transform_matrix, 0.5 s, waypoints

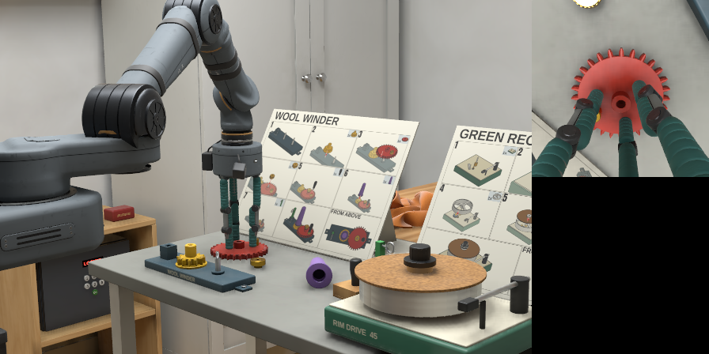R 594 133 28, -1 1 -100, -100 -7 1, 41. Base. Camera -551 -1209 482, 66 73 -18, 74 -68 -2
matrix: 0.071 -0.997 -0.006 0.594 -0.997 -0.071 0.007 0.133 -0.007 0.005 -1.000 0.028; gripper: 0.041
base: 0.000 0.000 0.000

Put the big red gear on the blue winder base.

matrix: 0.071 -0.997 -0.005 0.593 -0.997 -0.071 0.007 0.133 -0.008 0.004 -1.000 0.028; gripper: 0.015
